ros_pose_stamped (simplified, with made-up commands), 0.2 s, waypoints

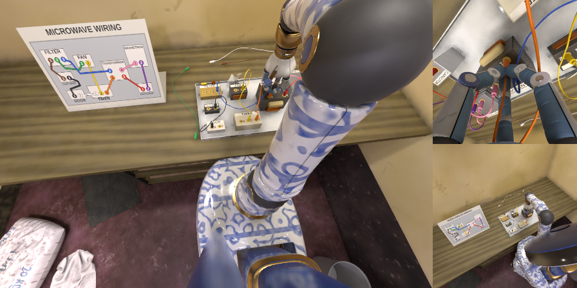R 410 -118 975, -1 -9 -100, 94 34 -4, 2, tips 0 -8 147, 8 4 148, -8 5 147. Base. Head -7 66. Camera -1 144 1455, 41 -5 -91, -12 -99 0
pose: {position: {x: 0.4104, y: -0.1178, z: 0.9748}, orientation: {x: 0.573, y: 0.819, z: -0.038, w: 0.022}}
gripper: {position: 0.0017}
thumb: {thumb_x: 0.0000, thumb_y: -0.0076, thumb_z: 0.1472}
index: {index_x: 0.0083, index_y: 0.0045, index_z: 0.1476}
middle: {middle_x: -0.0084, middle_y: 0.0046, middle_z: 0.1470}
base: {forward: 0.0000, left: 0.0000, turn_left: 0.000}
head: {pan: -0.120, tilt: 1.149}

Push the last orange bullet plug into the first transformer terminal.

pose: {position: {x: 0.4098, y: -0.1186, z: 0.9721}, orientation: {x: 0.573, y: 0.818, z: -0.038, w: 0.022}}
gripper: {position: 0.0005}
thumb: {thumb_x: 0.0000, thumb_y: -0.0014, thumb_z: 0.1440}
index: {index_x: -0.0018, index_y: -0.0011, index_z: 0.1421}
middle: {middle_x: 0.0002, middle_y: 0.0000, middle_z: 0.1425}
base: {forward: 0.0001, left: 0.0000, turn_left: 0.000}
